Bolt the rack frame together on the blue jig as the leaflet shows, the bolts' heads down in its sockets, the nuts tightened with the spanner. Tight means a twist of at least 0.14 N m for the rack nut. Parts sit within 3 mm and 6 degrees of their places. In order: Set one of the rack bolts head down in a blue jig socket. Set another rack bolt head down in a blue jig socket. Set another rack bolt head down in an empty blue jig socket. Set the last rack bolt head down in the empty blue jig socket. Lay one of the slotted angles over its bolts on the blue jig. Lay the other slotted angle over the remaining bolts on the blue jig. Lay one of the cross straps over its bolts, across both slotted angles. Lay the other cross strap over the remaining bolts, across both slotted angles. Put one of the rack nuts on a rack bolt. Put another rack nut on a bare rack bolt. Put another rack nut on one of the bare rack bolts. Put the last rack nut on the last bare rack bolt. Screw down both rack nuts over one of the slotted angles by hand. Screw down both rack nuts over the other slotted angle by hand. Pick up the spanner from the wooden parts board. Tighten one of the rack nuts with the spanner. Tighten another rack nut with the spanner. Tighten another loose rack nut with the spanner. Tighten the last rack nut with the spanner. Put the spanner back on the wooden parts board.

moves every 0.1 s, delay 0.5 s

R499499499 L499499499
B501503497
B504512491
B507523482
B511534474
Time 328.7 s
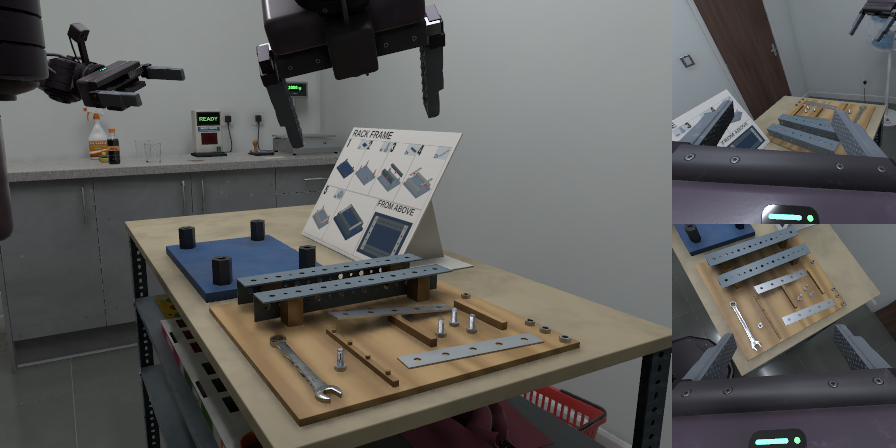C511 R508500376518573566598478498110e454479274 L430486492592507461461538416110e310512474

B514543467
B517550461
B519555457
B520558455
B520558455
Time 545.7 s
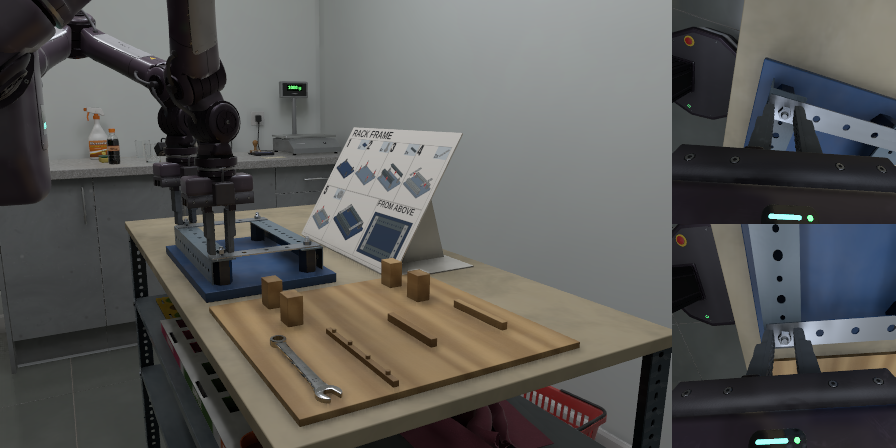C511 R454556480500600500577500563021e458432425 L423556543500600500563500577021e360455567

R499499499500480500496 L499499499500480500496
R499499499500495500500 L499499499500495500500
hold
R500499499500500500497
R500499499 L500499498500500500497
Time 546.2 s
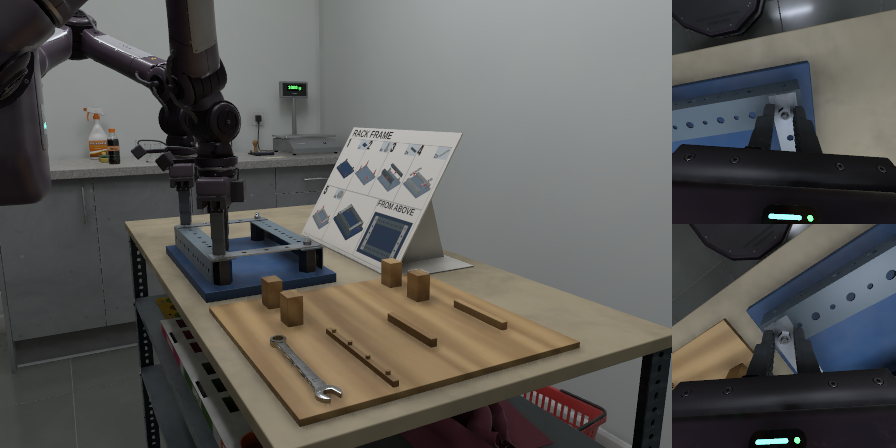C511 R454556480500600500482500598021e456431426 L423556542500600500463500593021e360455567

R499500499500500500497 L499499499
L499499499500500500497
hold
hold
R499500499501513500500 L500499499500513500500
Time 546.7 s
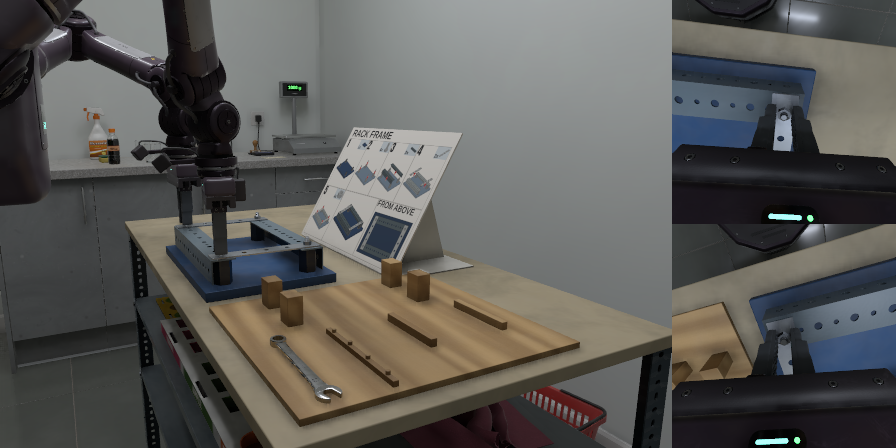C511 R454556480500600500472500596014e455431426 L423556543500600500454500589014e360456567

R499500499501535500496 L500499499500534500500
R499500499500550501509 L500499499500548500496
R499500499500554501500 L500499498500552499509e502496498
R499500499500554500500 L499499498500553499500
R499500499500555500500 L499499498500553499500
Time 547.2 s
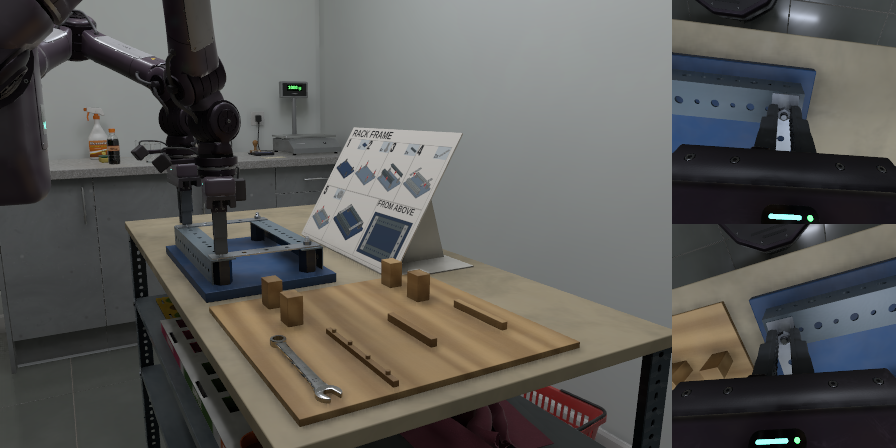C511 R454556480500600500480500598013e456431425 L423556543500600500461500592013e360455567

R499500498501555500500 L499499498500553500500
R499500498501554500500e512513495 L499499498501553500500e505495498
R499500498500554500500 L499499498500553500500
R499500499500555500500 L499499498500553500500
R499500499500555500500 L499499498500552500500
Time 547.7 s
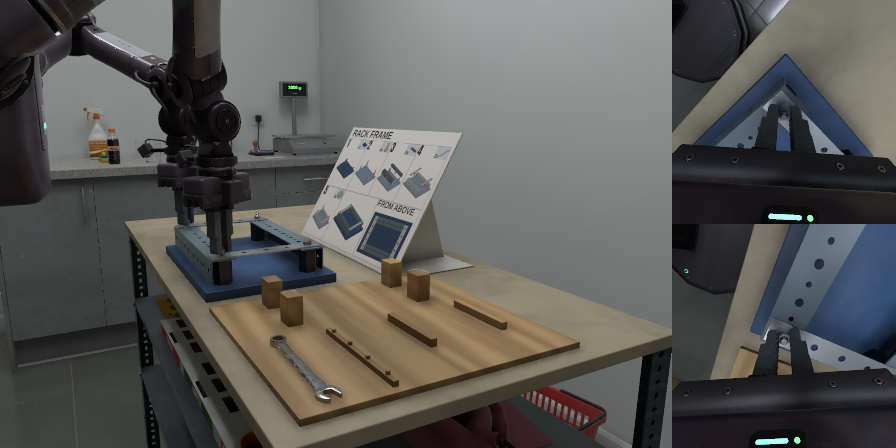C511 R454556480500600499573500569013e464438421 L423556543500600500555500584013e361452565

R499500498500555500500e509514497 L499499498500553500500
R499500498500554500500 L499499498500553500500
R499500499500554500500 L499499498500553500500
R499500499501555500500e507514498 L499499498500553500500
R499500499501555500500 L499499498500553500500
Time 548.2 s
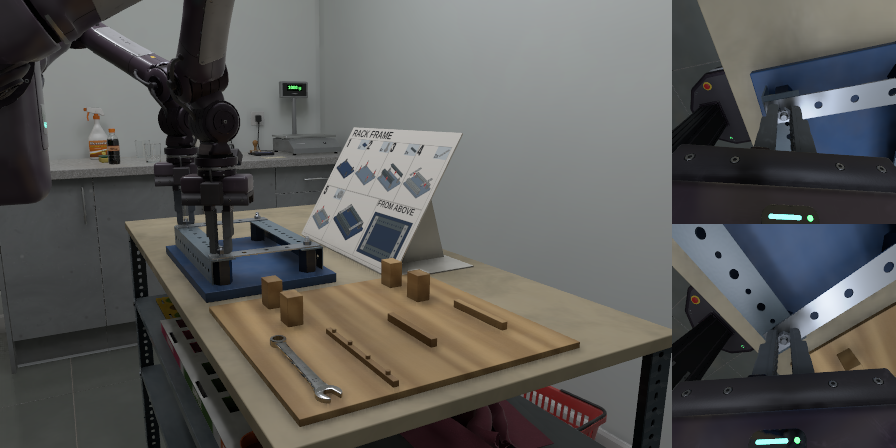C511 R454556480501600500596499470013e471446418 L423556543500600500600500497013e362448564

R498500499500554501500 L499499498500553500500e506494496
R498500499500554501500 L499499498500553500500
R498500499500554500500 L499499498499552500500
R498500499500555500500e504511499 L499499498500552500500e504499498
R499500499501555500500e500500500 L499499498500553500500e503502500
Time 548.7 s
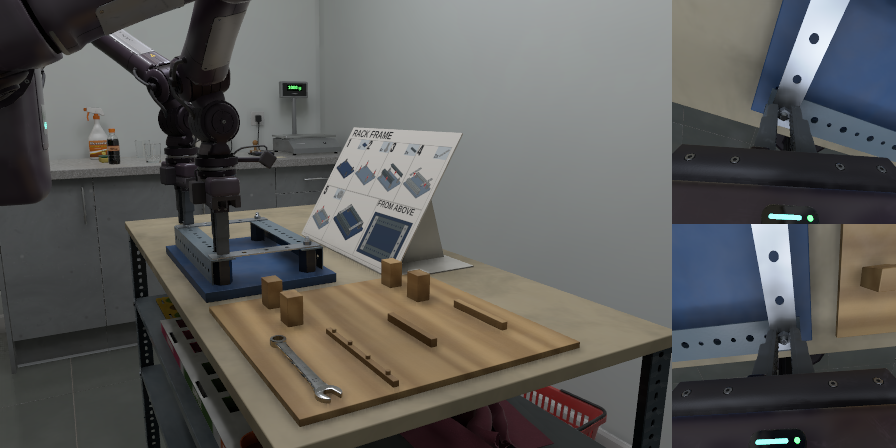C511 R454556480501600500522500402013e475454416 L423556543500600500550500413013e364443561

R499500499500554500500 L499500498500553500500
R499500499500554500500e499499502 L499500499500553500500e503502501
R499500499501555500500e499498501 L499499499500553501500e502504502
R499500499500555500500e501504500 L499500499500553501500e503501501
R499500499500554501500e500501500 L499500499500553500500e503502501
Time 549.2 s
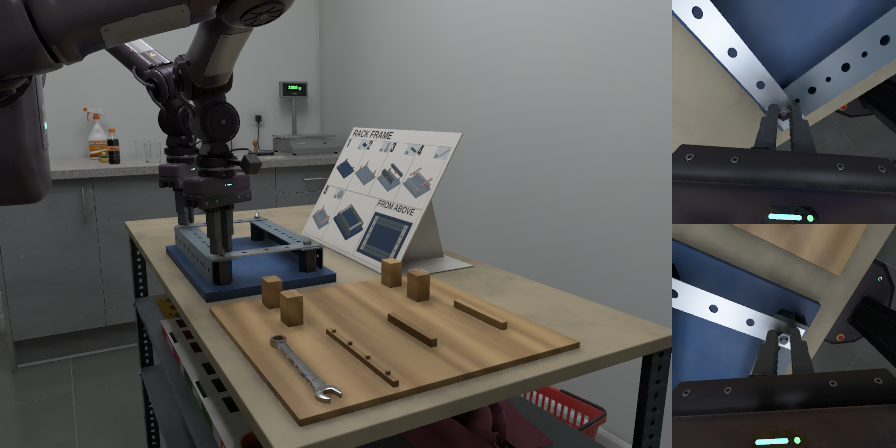C511 R454556480500600500426500433013e477459415 L423556543500600500452500412013e365441559

R499500499501542500500 L499499499500540500500
R499500499500520500500 L499499499500518500500
hold
hold
R499500499501500500510 L499499499500500500510
